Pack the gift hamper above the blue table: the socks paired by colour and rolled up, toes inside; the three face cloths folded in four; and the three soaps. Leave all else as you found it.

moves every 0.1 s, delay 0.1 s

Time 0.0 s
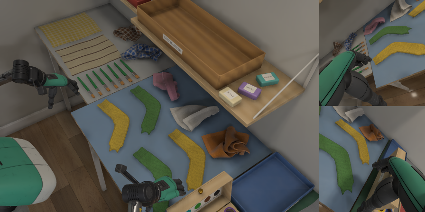C549 R506733355500600501575500566096t515488623i521606624m504606625r487607622l472604602e475701254 L410717449500600500425500434096t515512623i521394624m504394625r487393622l472396602e321716444

hold
R500497499 L499497499
R499491499e496488498 L499491499e502497501
R498484499501500499500e492476497 L498484498501500499500e502491500
R498477498e489465497 L498478498e500483498
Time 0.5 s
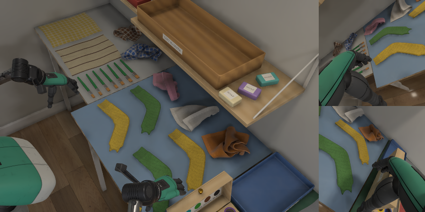C549 R506730354500600501575499566096t515488623i521606624m504606625r487607622l472604602e473696254 L409713448501600500425501433096t515512623i521394624m504394625r487393622l472396602e322714444

R498474498e490462499 L498475498e501480498
R499471499e490460500 L499471499e504478498
R500474500e491462500 L500473500500500500500e502477497
R500476500e492464500 L500476500e500477496
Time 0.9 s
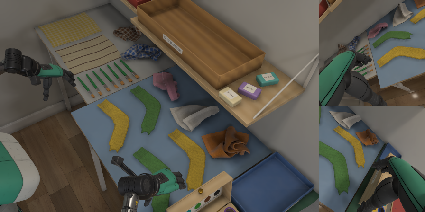C549 R505718354501600501575499566096t515488623i521606624m504606625r487607622l472604602e469679253 L409702448501600501425501434096t515512623i521394624m504394625r487393622l472396602e323705443

R500478500e492466500 L500478500e499477496
R500479500e493469500 L500480500e499479496
R500480500e494471500 L500480500e500481497
R500479500e494471501 L501479500e500480496
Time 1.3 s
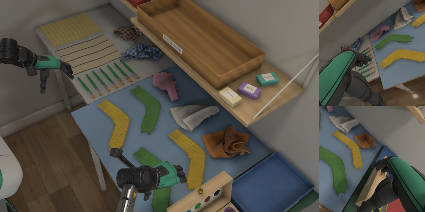C549 R505709354500600501575499566096t515488623i521606624m504606625r487607622l472604602e466666254 L409693448501600501425501433096t515512623i521394624m504394625r487393622l472396602e322696441

R500480500e495471501 L500480500e500480496
R500481500e495471501 L500481500e499480496
R501479500e495470502 L500479500e500480496
R501479500e495471502 L501479500e501480496
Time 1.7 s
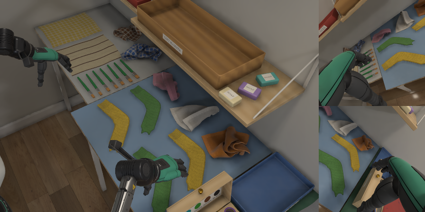C549 R506700354501600501575499566096t515488623i521606624m504606625r487607622l472604602e464653254 L409684448501600501425501434096t515512623i521394624m504394625r487393622l472396602e322687440

R500480500e495472502 L501480500e502481496
R500482500e496474502 L501482501e501482497
R500482501e497475502 L500481501e502483497
R501483501500500501500e497475503 L501483500500500501500e503484497
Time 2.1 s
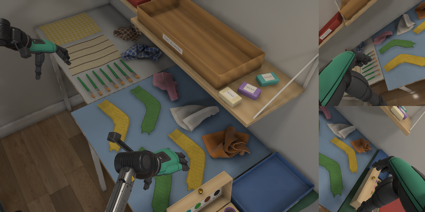C549 R506692354500600501575499566096t515488623i521606624m504606625r487607622l472604602e462642255 L409676448501600500425501433096t515512623i521394624m504394625r487393622l472396602e323680438

R501486501e498476503 L501486501e502486497
R501493500e499483502 L501492501e503493498
Re500493501 L501497501e504501499
hold
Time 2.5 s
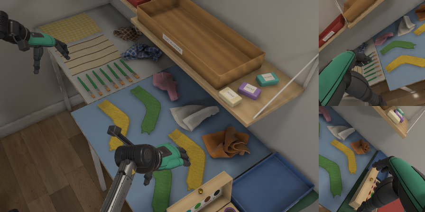C549 R506689354500600501575500566096t515488623i521606624m504606625r487607622l472604602e461635256 L409672448500600500425500433096t515512623i521394624m504394625r487393622l472396602e324676437

hold
hold
R499498500 L499498499
R499499500t500501500i500499500r500499500l500499500 L500500498t500499500i500501500r500501500l500501500
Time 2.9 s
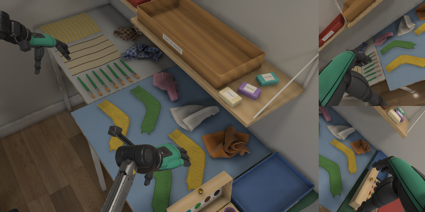C549 R506689355499600501575500566096t515488623i521606624m504606625r487607622l472604602e461635256 L410673449500600500425500433096t515512623i521394624m504394625r487393622l472396602e325677437

R499502501m500499500 L505504496m500501500
R499506502499499500500t500502501i500498501m500497500r500497500l500498501 L511509494t500498501i500502501m500503500r500503500l500502501
R498510504499498500500l500497502 L518515491499500500500l500503502
R498512506500498500500t500504501i500496501m500497500r500497500l500499501 L523520489t500496501i500504501m500503500r500503500l500501501
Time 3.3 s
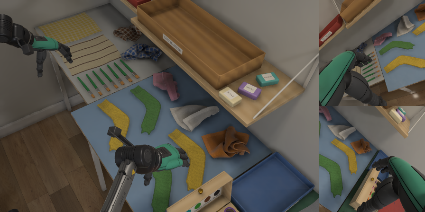C549 R506691355499600500574500567096t515490624i521604625m504604625r488604622l472602603e462635257 L414676446500600500425500433096t515510624i521396625m504396625r488396622l472398603e327678438

R498513506500498500500t500506501m500499500r500498500l500499501 L525522488t500494501m500501500r500503500l500501501
R497513505500498500500t500511502i500495501m500498500r500496500l500498501 L525521488t500489502i500505501m500502500r500504500l500502501
R497513505500498500500t500501500i500499500m500499500l500498501 L524522487t500499500i500501500m500501500l500502501
R497513505500498500500t500509501i500495501m500496500r500496500l500497502 L524521487t500491501i500505501m500504500r500504500l500503502
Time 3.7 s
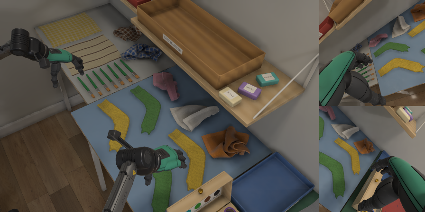C549 R505697358499600500572500569087t515498625i521599626m504602625r488600622l472600605e463636259 L424686442500600499426500433087t515502625i521401626m504398625r488400622l472400605e334682438

R498514506500498500500t500499499i500499499m500497500r500498500l500501500 L524522487500501500500t500501499i500501499m500503500l500499500
R498513506500498500500t500501499i500497499m500495500r500496500l500497501 L525522488t500499499i500503499m500505500r500504500l500502501
R497513506500498500500i500498499m500495500l500497502 L525521488i500502499m500505500l500503501
R497513505500497499500t500509501i500496501r500496500l500495502 L524521488t500491501i500504501r500504500l500505502
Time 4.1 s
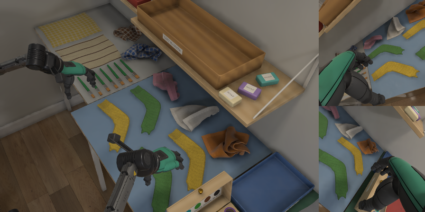C549 R504702360499600500570501571082t515499624i521595625m504597625r488596622l472598606e464636262 L434694437500600499425499434082t515501624i521405625m504403625r488404622l472402605e340685437

R497514505t500502500i500497500 L524522487t500498500i500503500l501500500e517506497
R497514505500498500500t500502500i500496500m500495500r500496500l500496502 L524522487t500499500i500501500r500504500l500502501
R497514506500498500500t500508500i500495500m500497500l500498501 L524521488t500490500i500505500m500504500l500504502
R498513506500498500500t500501500i500499500l500496501 L525521488t500499500i500502500m500503500r500502500l500499500
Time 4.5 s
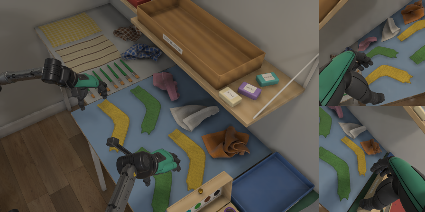C549 R502709363500600500567500574071t515505625i521590626m504592625r488591622l472593608e466637265 L445705431499600499425499434072t515495625i521409626m504406625r488409621l472406607e350688435

R498513506500498500500i500499500m500499500r500497500l500497501 L525522488t500499500i500504500m500505500r500503500l500502501
R498513505500498500500t500509500i500494500m500495500r500495500l500498500 L524522487t500498500m500502500r500505500l500506502
R497514505500498500500t500501500i500498500m500497500r500498500 L524522487t501480498i500510500m500505500l500506502
R497514506500498500500t500502500i500496500m500495500r500495500l499499499 L524521488t500498500i500504500m500505500r500504500
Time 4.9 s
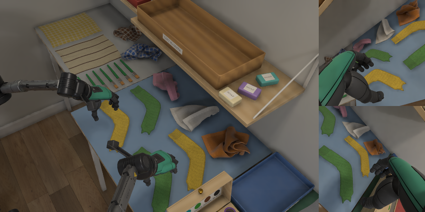C549 R502715365500600499565500576061t515511625i521585626m504588625r488587622l474586610e467638268 L456714426499600499425499434059t516487625i521415626m504411625r488414621l472411609e359692432

R497514506500498500500t500500499i500499500m500499500l499500499e507509505 L524521488t499503500i500502500m500505500l500503500
R497513506501497500500t500511499i500494500m500497500r500495500l499500499e509514502 L524522488501501499500t499499500i500502500m500502500r500504500l500505500
R497513505t500499500i500498500m500497500r500498500l499505498e507510503 L525522488t500489499i500506500m500502500
R497513505500498500500t500502500i500495500m500495500r500496500l499504498 L525521488t500498500i500504500m500505500r500504500l500503500
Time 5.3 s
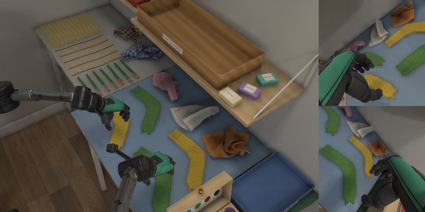C549 R501721368500600500563500578054t515515624i521582626m504586625r488583622l474582611e470641270 L465723422500600500425500434053t515485625i521418626m504415625r488417621l472416609e365695429

R497513506500498500500i500497500m500495500l499504498 L524521488t500503500l500502500
R497514506500498500500t500503500i500497500m500495500r500497500l499499498 L522521488t500504500i500501500m500505500r500503500l500503500
R498510505500498500500t500505500i500497500m500499500l499497498e504507505 L519517490
R499507503t501515498i500492499m500497499e504508501 L514511493
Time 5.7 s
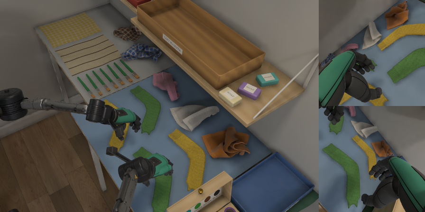C549 R499727370500600499560501580048t515516625i521578626m504580625r488579622l473581610e472643274 L476732417500600500425500434047t515484624i521422626m504422625r488421622l472420609e375698421

Rt500503500i500497500m500498500l499503499 L507505496
Rt499496500i500502500l500501500
R499499500 L499499500
Rl500498500
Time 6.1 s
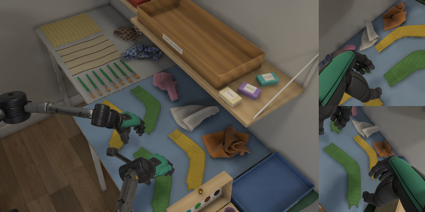C549 R499728370500600499560501580045t515518624i521577625m504578625r488579622l473581609e472645274 L478734416500600500425500434047t515484624i521422626m504422625r488421622l472420609e377698420

Rt500498500
L500500500
B502500499
B506502498
B512504496
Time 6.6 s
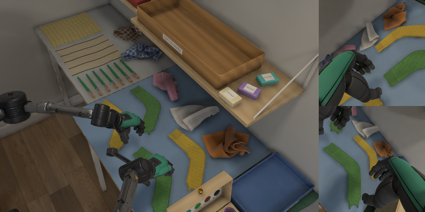C549 R500728370500600500560500580047t515516624i521577625m504578625r488579622l473580609e473645274 L479734416500600500424500434047t515484624i521422626m504422625r488421622l472420609e378698421

B518506495
B523507493
B528508491
B532510489
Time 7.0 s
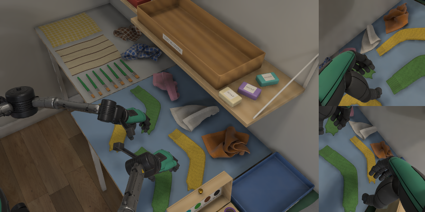C549 R506728376500600499562501578047t515516624i521577625m504578625r488579622l473580609e477645280 L486734422500600500423500436047t515484624i521422626m504422625r488421622l472420609e385699429

B535511488
B536511488
B538511488
B538512488
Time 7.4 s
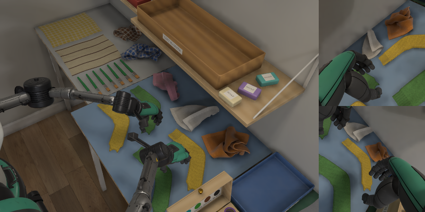C549 R516728385500600499565501576047t515516624i521577625m504578625r488579622l473580609e484645290 L498734432500600500421500439047t515484624i521422626m504422625r488421622l472420609e397698442

B537511488
B535511488
B533510489
B529509490
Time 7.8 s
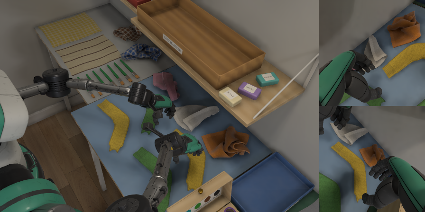C549 R526728392500600499567501574047t515516624i521577625m504578625r488579622l473580609e490645297 L509734439500600500419500441047t515484624i521422626m504422625r488421622l472420609e407698451

B524507492
B519506494
B514504496
B508502498
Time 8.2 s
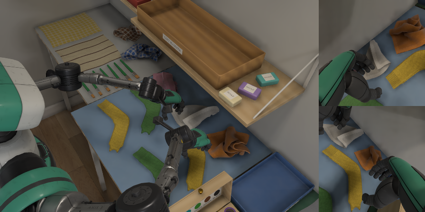C549 R533728397500600499569501573047t515516624i521577625m504578625r488579622l473580609e496645304 L518734445500600500418500443047t515484624i521422626m504422625r488421622l472420609e417698460

hold
hold
hold
hold
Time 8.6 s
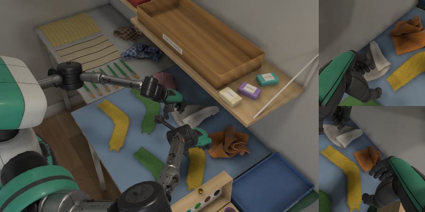C549 R534728397500600499569501573047t515516624i521577625m504578625r488579622l473580609e496645305 L518734445500600500418500443047t515484624i521422626m504422625r488421622l472420609e418698461

hold
R502509499r500499500 L503507499i500501500r500501500
R503518497500499500500r500498500l500499500 L505513497t500498500i500502500m500502500r500502500l500502500
R505528494500497500500t500505500i500497500m500499500 L508521496t500495500i500503500
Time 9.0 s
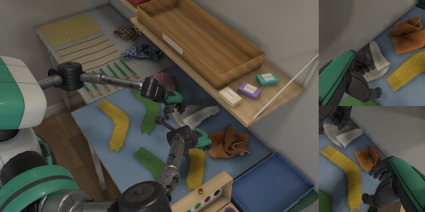C549 R534731397500600499568501573047t515516624i521577625m504578625r488578622l473580609e497646305 L519737445500600500418500443046t515484624i521423626m504423625r488422622l472420609e418699460

R507534494501497500500t500502500i500498500m500498500r500498500l500498500 L510525496t500498500r500502500l500501500
R507537494501497500500t501507500i500496500 L511527495t500496500i500504500m500501500l500501500
R506535495500497500500t500501500i500499500m500498500r500498500l500498500 L509526496t500490498i500507499m500504499r500503500l500502500
R504531496500497500500t500503500i500498500 L506524497500501500500t500499500i500502500m500501500
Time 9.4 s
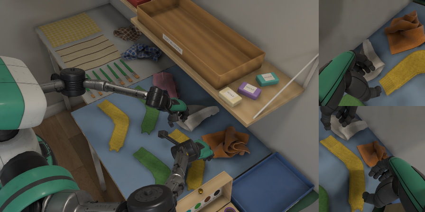C549 R537746395500600500565501576039t515521624i521574625m504576625r488576622l473578609e500652307 L523748443500600500418500443036t515478624i521429625m504425625r488425622l472422609e421703455

R503527497500497500500t500498500i501500500 L505522498i500499500m500502500l500502500
R502523498i501500500m500499500 L503520499i500497500
R501520499501499500500i500501500 L501519499
R500518500 L500517499
